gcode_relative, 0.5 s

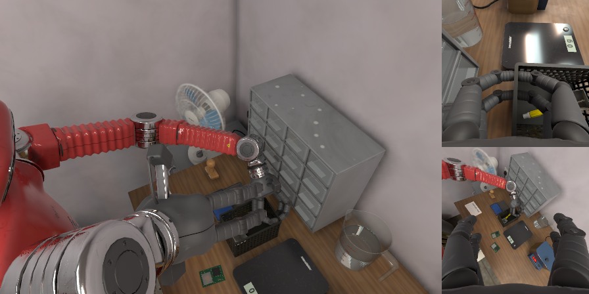R 379 -203 490, 56 47 -68, 79 -55 27, 126, tips 18 -74 147, 18 74 147, -18 74 147, -18 -74 147. L 623 -99 63, 0 -71 -71, -100 0 0, 0, tips 18 7 130, 18 -6 130, -18 -6 130, -18 7 130. Camera 304 -420 855, 29 62 -73, 89 -45 -3

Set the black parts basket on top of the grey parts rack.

T2 G91 G1 X3.0 Y8.8 Z52.3 A0.0 B0.0 C6.1 S0.3
